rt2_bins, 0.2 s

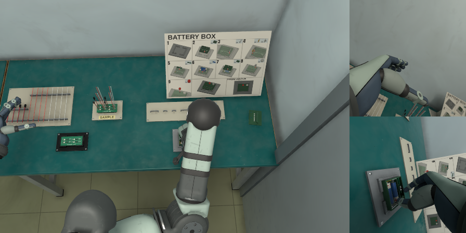R 397 -354 52, 1 -32 -95, 99 12 -4, 9, tips 13 24 105, 13 55 105, 5 36 60, -8 34 55. L 525 147 388, 29 -95 -9, -95 -28 -13, 81, tips 13 10 103, 18 -89 104, 3 -89 105, -11 -90 102. Base. Camera -4 -146 1279, 38 -14 -92, -33 -94 0

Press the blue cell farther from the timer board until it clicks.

0 128 130 128 143 127 168 227 128 128 128 128 128 128 128 128 129 128 128 128 128 128 128 128 128 128 0 128 128 128 128 128 128 128 128 128 128 128 128 128 128 128
